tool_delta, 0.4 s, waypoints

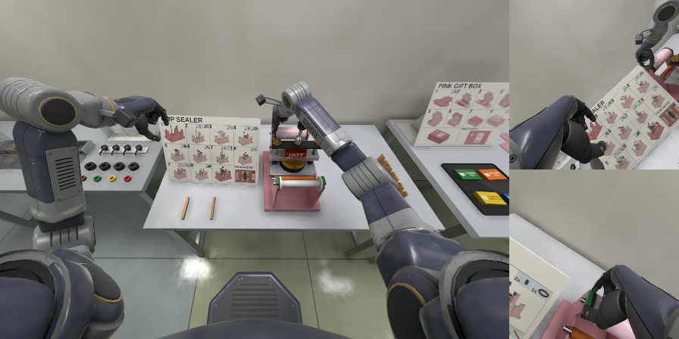R 84 469 594, -12 99 0, 0 0 100, 16, tips 16 27 124, 15 70 125, 6 45 65, -10 42 58, -22 41 53. L -270 316 391, 7 97 25, -25 26 -93, 25, tips 15 -19 124, 15 -75 126, 6 -43 74, -10 -40 66, -21 -39 59. Base. Head 0 52. Camera 1413, 0 79 61, 100 0 0

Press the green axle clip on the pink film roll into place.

R500500501501500495499t500499500i500501500m500500500r500500500l500500500 L500500500500500500500t500500500i500500500m500500500r500500500l501501500 B500500500 E499499
